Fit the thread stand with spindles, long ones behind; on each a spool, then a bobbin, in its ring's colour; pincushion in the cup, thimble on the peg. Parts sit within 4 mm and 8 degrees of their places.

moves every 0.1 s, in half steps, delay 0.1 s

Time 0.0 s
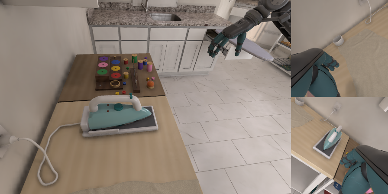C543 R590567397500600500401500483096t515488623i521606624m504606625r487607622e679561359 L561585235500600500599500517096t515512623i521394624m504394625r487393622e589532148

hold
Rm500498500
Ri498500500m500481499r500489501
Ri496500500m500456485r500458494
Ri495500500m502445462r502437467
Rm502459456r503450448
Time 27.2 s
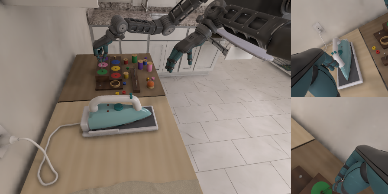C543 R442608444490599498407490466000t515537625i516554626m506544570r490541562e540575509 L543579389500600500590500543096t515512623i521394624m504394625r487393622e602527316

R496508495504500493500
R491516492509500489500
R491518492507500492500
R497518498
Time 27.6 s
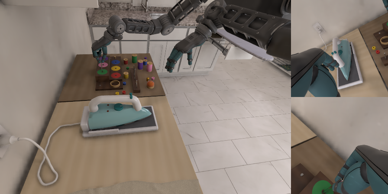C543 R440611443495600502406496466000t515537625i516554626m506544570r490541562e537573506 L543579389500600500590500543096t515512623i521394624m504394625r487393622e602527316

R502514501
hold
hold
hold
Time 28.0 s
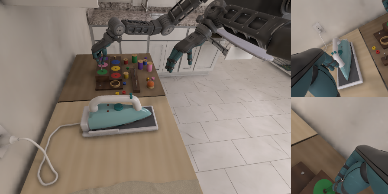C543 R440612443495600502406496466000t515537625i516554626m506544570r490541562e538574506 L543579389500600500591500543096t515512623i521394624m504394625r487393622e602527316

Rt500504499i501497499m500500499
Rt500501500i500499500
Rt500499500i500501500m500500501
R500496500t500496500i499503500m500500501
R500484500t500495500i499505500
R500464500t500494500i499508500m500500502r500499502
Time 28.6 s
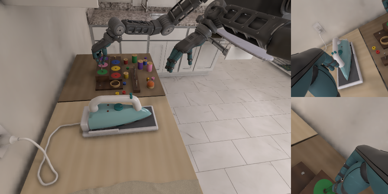C543 R441611443495600502406496466002t515534625i516557626m506544571r490541562e538573506 L543579389500600500590500543096t515512623i521394624m504394625r487393622e602527316

R499434502t500497500i499506500r500499503
R499408502m500500502
R499394502i500501500m500500502r500500502
R501390498
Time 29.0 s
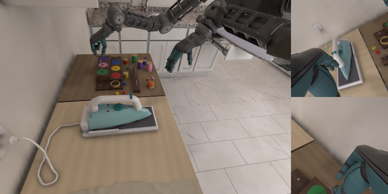C543 R441594444494600502406495466007t515531625i515562626m506544573r490540565e534570507 L543579389500600500591500543096t515512623i521394624m504394625r487393622e602527316

R508390498e471468501
R520394498
R539412498499500502500
R559438496
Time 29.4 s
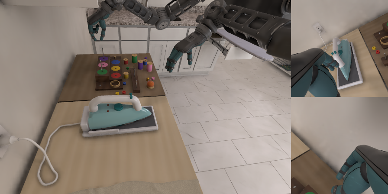C543 R445572443494600501406494466007t515531625i515562626m506544574r490540566e529565507 L543579389500600500591500543096t515512623i521394624m504394625r487393622e602527316

R581474493
R594502491497500501500
R598530492
R596550492499500502500
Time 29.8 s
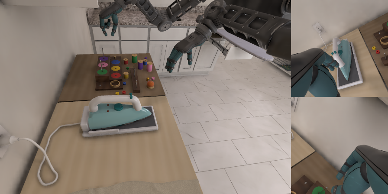C543 R463571441492600500406493466007t515531625i515562626m506544574r490540566e537571512 L543579389500600500591500543096t515512623i521394624m504394625r487393622e602527316

R590564491499500502500
R583574489
R575582492497500501500
R567590494
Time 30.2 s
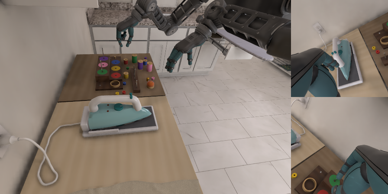C543 R481586439491600499406491466007t515531625i515562626m506544574r490540566e550579519 L543579389500600500591500543096t515512623i521394624m504394625r487393622e602527316

R557596495499500502500
R548600494
R534602495e548512524
R520600498499500502500e538508518
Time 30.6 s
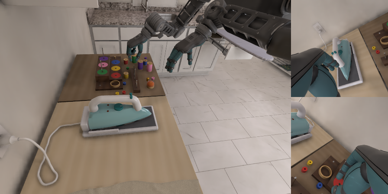C543 R492607437490600498407490466007t515531625i515562626m506544574r490540566e563584524 L543579389500600500590500543096t515512623i521394624m504394625r487393622e602527316

R507578500
R503552499
R498528499
R498518499
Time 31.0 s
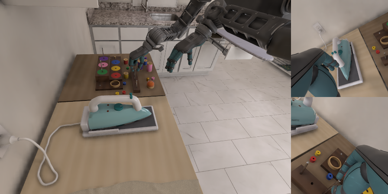C543 R493619437489599498407489466007t515531625i515562626m506544574r490540566e567585525 L543579389500600500590500543096t515512623i521394624m504394625r487393622e602527316

R500508500
hold
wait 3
Rt500506500i501494500
hold
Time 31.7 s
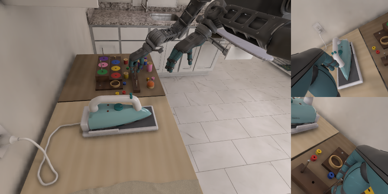C543 R493620437489599498407489466007t515531625i515562626m506544574r490540566e567585525 L543579389500600500591500543096t515512623i521394624m504394625r487393622e602527316

Rt500506500i501493500
Rt500506500i500493500
Rt500506499i500494499
Rt500503499i500496499
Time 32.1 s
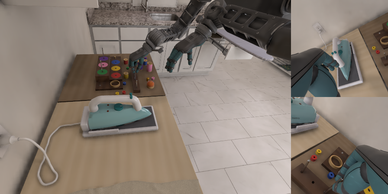C543 R493620437489599498407489466000t515538625i516555626m506544574r490540566e567585525 L543579389500600500591500543096t515512623i521394624m504394625r487393622e602527316

Rt501504498i501495498m500500498r500500499
Rm500500497r500500497
Rm500500497
R500498500m500500497r500500497
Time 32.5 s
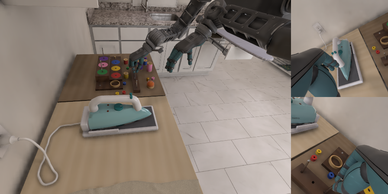C543 R493620437489599498407489466000t515537625i516554626m507544572r490540564e567585525 L543579389500600500590500543096t515512623i521394624m504394625r487393622e602527316

R500486500
R499468502
R498452503
R490444505
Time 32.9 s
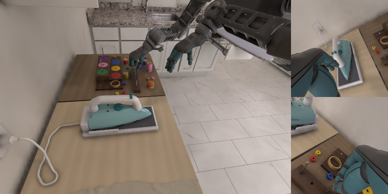C543 R493616438489599498407489466000t515537624i516554626m507544570r490540562e566584525 L543579389500600500591500543096t515512623i521394624m504394625r487393622e602527316

R465452516
R438466530
R417476541
R405482545
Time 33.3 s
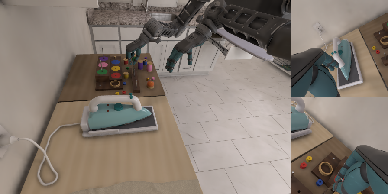C543 R483607442489599498407489466000t515537624i516554626m507544570r490540562e559581527 L543579389500600500591500543096t515512623i521394624m504394625r487393622e602527316

R399486547
R398490549498500499500
R400494550
R401496548
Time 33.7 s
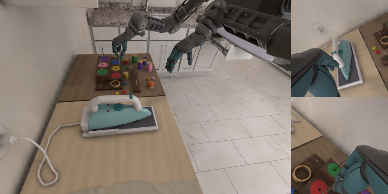C543 R462605452490600497406490466000t515537624i516554626m507544570r490540562e550576527 L543579389500600500590500543096t515512623i521394624m504394625r487393622e602527316

R403498544
R409500543
R430504535
R453506523
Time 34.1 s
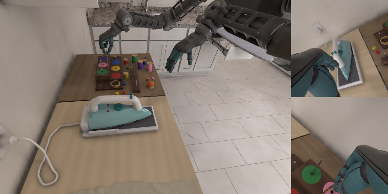C543 R443604462490600497406490466000t515537624i516554626m507544570r490540562e542571525 L543579389500600500590500543096t515512623i521394624m504394625r487393622e602527316

R475508511
R488508504
R495506501
hold
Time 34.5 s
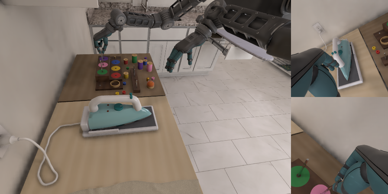C543 R438606465490599497406490466000t515537624i516554626m507544570r490540562e540570524 L543579389500600500591500543096t515512623i521394624m504394625r487393622e602527316

R500498500
hold
hold
hold
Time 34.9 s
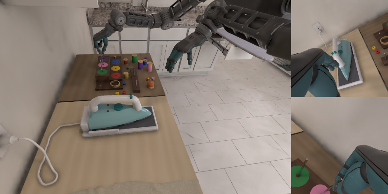C543 R437606465490599497406490466000t515537624i516554626m507544570r490540562e540570524 L543579389500600500591500543096t515512623i521394624m504394625r487393622e602527316

R499504502
R498508503
R501510503
R502508501
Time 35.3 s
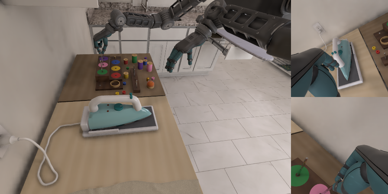C543 R437607465490599497406490466000t515537624i516554626m507544570r490540562e540570524 L543579389500600500590500543096t515512623i521394624m504394625r487393622e602527316

R500506500
R500506500
R500504500
hold
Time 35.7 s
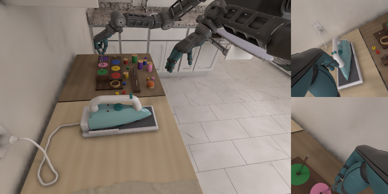C543 R437608465490599497406490466000t515537624i516554626m507544570r490540562e541571524 L543579389500600500590500543096t515512623i521394624m504394625r487393622e602527316

hold
hold
R499508497503500499500
R500516496504500500500
R500520496
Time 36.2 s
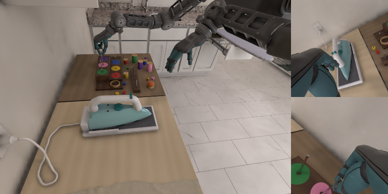C543 R437609465490600499406490466000t515537624i516554626m507544570r490540562e541571523 L543579389500600500590500543096t515512623i521394624m504394625r487393622e602527316

R501520498
R500512500
R500504500501500498500
hold
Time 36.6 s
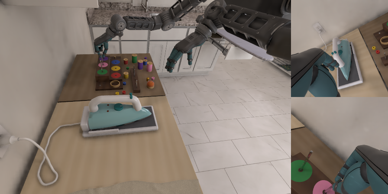C543 R437612465490599499406490466000t515537624i516554626m507544570r490540562e541571522 L543579389500600500591500543096t515512623i521394624m504394625r487393622e602527316

hold
Rt500503499i501497499
Rt500501500i500499500
Rt500499500i500501500
R500498500t500497500i499503500
R500488500t500495500i499505500
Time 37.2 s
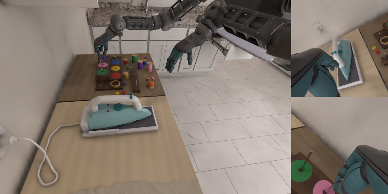C543 R437612465491600500406491466000t515536625i516556626m507544570r490540562e541571522 L543579389500600500591500543096t515512623i521394624m504394625r487393622e602527316

R501474498t500494500i499508500m500500502r500500502
R514466488t500497500i499505500r500500503e498494511
R532468475m500499503r500500503
R556480457m500500502r500500502
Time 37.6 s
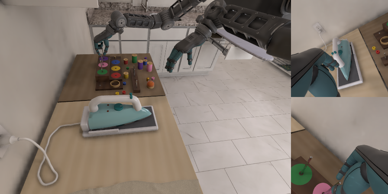C543 R440606462490600500406491466007t515531625i515562626m507544572r490540564e541571524 L543579389500600500591500543096t515512623i521394624m504394625r487393622e602527316

R575492442m500500502
R583502436r500500501
R584508434497500501500
R584512434
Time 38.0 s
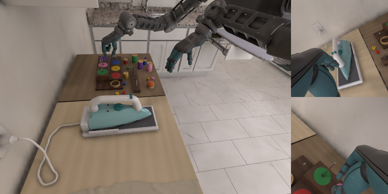C543 R457606449490599499406490466007t515531625i515562626m507544574r490540566e547576522 L543579389500600500590500543096t515512623i521394624m504394625r487393622e602527316

R583514436
R581516435
R581520435
R581522435
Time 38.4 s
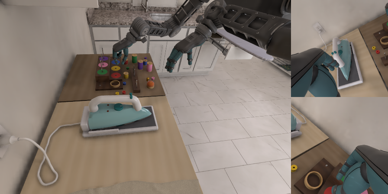C543 R474609435490599498407490466007t515531625i515562626m507544574r490540566e554582517 L543579389500600500590500543096t515512623i521394624m504394625r487393622e602527316

R580524436
R577526439
R571526445
R554522458498500499500e520512482
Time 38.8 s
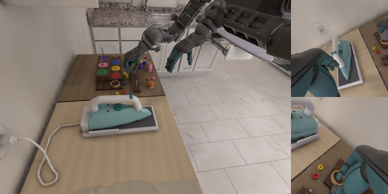C543 R491615422490599498407490466007t515531625i515562626m507544574r490540566e561587510 L543579389500600500590500543096t515512623i521394624m504394625r487393622e602527316

R534518474
R517512487
R510508492
hold
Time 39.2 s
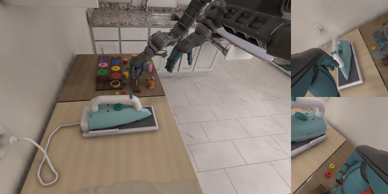C543 R496618418490599497407490466007t515531625i515562626m507544574r490540566e563588508 L543579389500600500591500543096t515512623i521394624m504394625r487393622e602527316

R500502500
hold
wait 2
R499506502
R499514502
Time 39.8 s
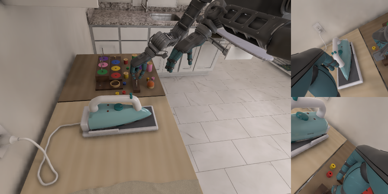C543 R496618418490599497407490466007t515531625i515562626m507544574r490540566e563588508 L543579389500600500591500543096t515512623i521394624m504394625r487393622e602527316

R499522502
R500524500499498502500
R500526500
R502528501500500500500
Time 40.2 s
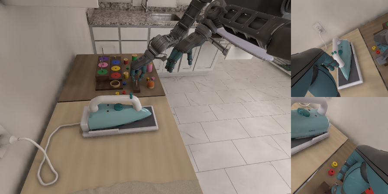C543 R496623418490599497407489465007t515531625i515562626m507544574r490540566e564588509 L543579389500600500590500543096t515512623i521394624m504394625r487393622e602527316

R501524498
R501518498
R500508500
hold
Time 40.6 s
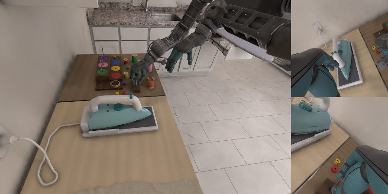C543 R496627418490599497407490465007t515531625i515562626m507544574r490540566e565589509 L543579389500600500590500543096t515512623i521394624m504394625r487393622e602527316

hold
Rt500506500i501494500
hold
Rt500506500i501493500
Rt500505500i501493500
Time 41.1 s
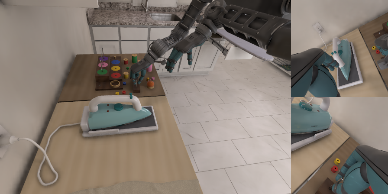C543 R496627418490599497407490465000t515537625i516556626m507544574r490540566e565589509 L543579389500600500591500543096t515512623i521394624m504394625r487393622e602527316

Rt500505500
Rt500503499
Rt500504498i500496498m500500498r500500498
R500502500m500500497r500500497
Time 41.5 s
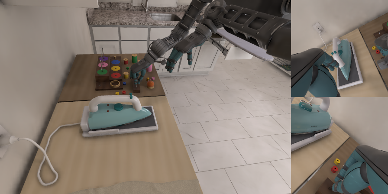C543 R496627418490599497407490465000t515536625i517553626m507544573r490540565e565589509 L543579389500600500591500543096t515512623i521394624m504394625r487393622e602527316

Rt501505498
R500498500m500500498r500500498
R500486500
R499470502
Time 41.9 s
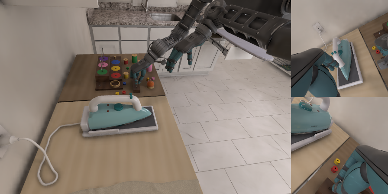C543 R496626418490599497407490465000t515535625i517551625m507544570r490540562e565589509 L543579389500600500590500543096t515512623i521394624m504394625r487393622e602527316

R496454502
R492446505
R476456521
R454472538
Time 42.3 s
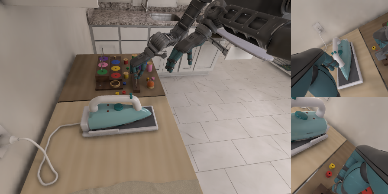C543 R494616420490599497407489465000t515535625i517551625m507544570r490540562e563588510 L543579389500600500591500543096t515512623i521394624m504394625r487393622e602527316

R432488555e469480535
R421498562e466476540
R418506567
R419508565
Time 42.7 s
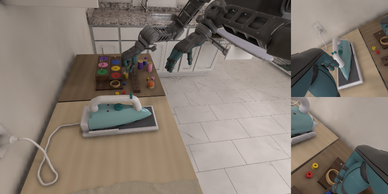C543 R478615432490599497407490465000t515535625i517551625m507544570r490540562e556583517 L543579389500600500591500543096t515512623i521394624m504394625r487393622e602527316

R421512565
R427516559
R445516544
R465514528
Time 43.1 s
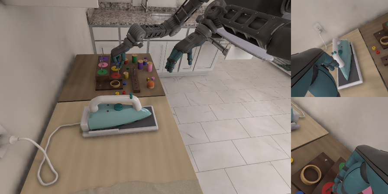C543 R463618444490599497407490466000t515535625i517551625m507544570r490540562e552579522 L543579389500600500590500543096t515512623i521394624m504394625r487393622e602527316

R482512515
R491510507
R496506502
hold
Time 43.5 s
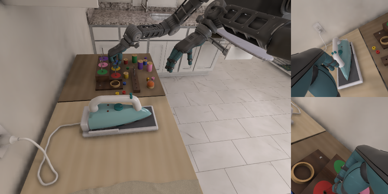C543 R461620447490599497407490466000t515535625i517551625m507544570r490540562e551579522 L543579389500600500590500543096t515512623i521394624m504394625r487393622e602527316

hold
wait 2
R502504501
R502506501
R502508501
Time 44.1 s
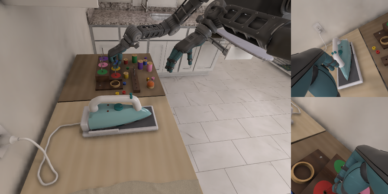C543 R461621447490599497407490466000t515535625i517551625m507544570r490540562e551579522 L543579389500600500591500543096t515512623i521394624m504394625r487393622e602527316

hold
R500506500
R500506500
hold
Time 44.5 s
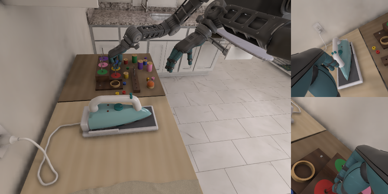C543 R461622447490599497407490466000t515535625i517551625m507544570r490540562e552579522 L543579389500600500591500543096t515512623i521394624m504394625r487393622e602527316

hold
hold
R497510498504500493500
R493516496506500487500
R493518496503500490500
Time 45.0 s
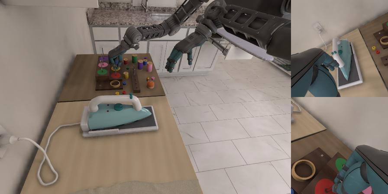C543 R461624447493600499406493466000t515535625i517551625m507544570r490540562e550579520 L543579389500600500590500543096t515512623i521394624m504394625r487393622e602527316

R497518498
R502514501
hold
hold
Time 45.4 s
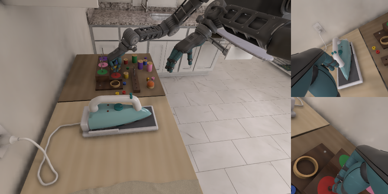C543 R460626446496600500406496466000t515535625i517551625m507544570r490540562e550579519 L543579389500600500591500543096t515512623i521394624m504394625r487393622e602527316

hold
Rt501505499i500500499m500500499
Rt500502500
R500500500t500499500i500501500m500500501
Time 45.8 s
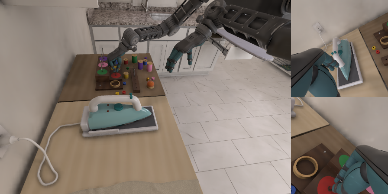C543 R460626446496600500406496466000t515535625i517551625m507544570r490540562e550579519 L543579389500600500591500543096t515512623i521394624m504394625r487393622e602527316

R500498500t500497500i499504501m500500501
R500486500t500496499i499506501
R500470500t501492499i498518501m500500502r500500502
R500442500t500495499i498514499m500500503r500500503
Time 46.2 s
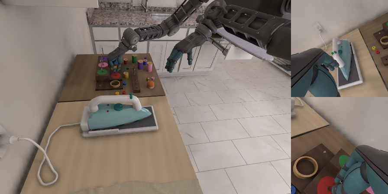C543 R460624446496600500406496466002t515531625i516553626m507544570r490540562e549579519 L543579389500600500590500543096t515512623i521394624m504394625r487393622e602527316

R497418501t500501500i499507499
R497402501t500504500i500500499m500500502r500500502e472478511
R500396500
R504396500
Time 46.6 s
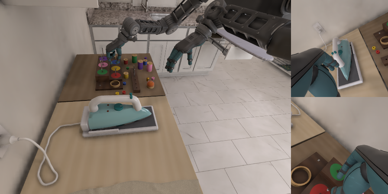C543 R460607446496600500406496466009t515530624i515564626m507544574r490540565e544575521 L543579389500600500590500543096t515512623i521394624m504394625r487393622e602527316

R512400500500498500500i500499500
R522416502499498502500
R536436503499500502500
R555470502499500502500
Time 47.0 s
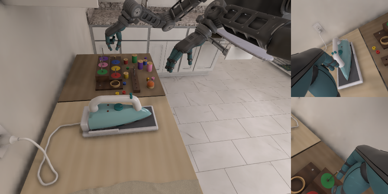C543 R463587446494600499406495465007t515531624i515563625m507544574r490540566e542572523 L543579389500600500591500543096t515512623i521394624m504394625r487393622e602527316

R565500504499500502500
R571534506499500502500
R572560504498500503500
R569578502
